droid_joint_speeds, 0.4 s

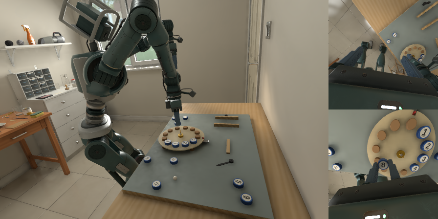R joints -34 137 2 132 -81 37 72, 318 -307 92, 0 -1 -100, -31 -95 1, 28. L joints 109 0 -81 77 -74 102 -99, 410 -75 324, 0 0 -100, 0 -100 0, 110. Torso joints 385. Base. Camera 29 -1015 453, 29 89 -36, 93 -35 -13

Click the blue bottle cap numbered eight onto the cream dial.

[-0.30, -0.08, 0.30, -0.03, -0.24, 0.14, 0.64, 1.00, 0.00, 0.00, 0.00, 0.01, 0.00, 0.00, 0.00, 0.00, 0.001, 0.000, 0.000, 0.000]
